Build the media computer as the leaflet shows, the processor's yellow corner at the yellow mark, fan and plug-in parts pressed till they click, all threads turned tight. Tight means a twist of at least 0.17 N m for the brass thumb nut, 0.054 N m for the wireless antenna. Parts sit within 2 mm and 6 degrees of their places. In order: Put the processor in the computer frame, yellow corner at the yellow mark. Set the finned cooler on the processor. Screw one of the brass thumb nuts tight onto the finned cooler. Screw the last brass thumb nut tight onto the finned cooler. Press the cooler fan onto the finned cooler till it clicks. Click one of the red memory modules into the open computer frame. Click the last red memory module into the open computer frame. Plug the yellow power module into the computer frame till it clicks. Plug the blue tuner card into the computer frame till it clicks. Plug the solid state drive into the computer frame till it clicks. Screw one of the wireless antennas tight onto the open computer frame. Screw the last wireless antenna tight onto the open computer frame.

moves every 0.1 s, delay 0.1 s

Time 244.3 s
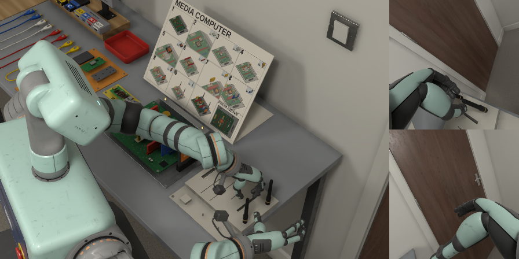C546 R549763437535534587594489467080t513490603i518589604m503590605e476799362 L537793478500600500402500478021t513477604i518444605m503444605e460768521

L500521499
L499523499
L499521499
L499519500
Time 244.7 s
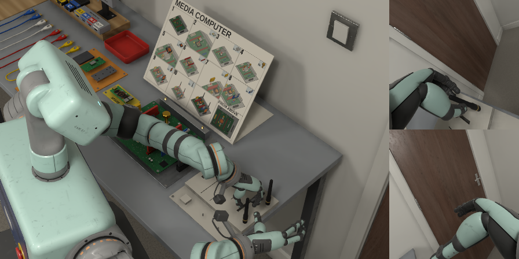C546 R549763437535534587594489467080t513490603i518589604m503590605e476799362 L537802477500600499402500478021t513477604i518444605m503444605e458771520

L499516500
L499513500t500499500i500502500m500503500
L499507500t500496500i500504500m500505500
L499501500500501500500m500505500
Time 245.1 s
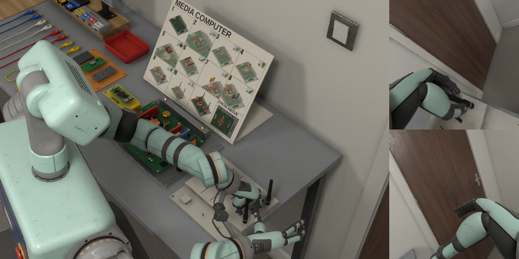C546 R549763437535534587594489467080t513490603i518589604m503590605e476799362 L537810477500600499402500478019t513477604i518444605m503445605e456773519

Li500504500m500505500
Lt500497500i500504500m500505500
Li500504500m500505500
Lt500497500i500505500m500505500
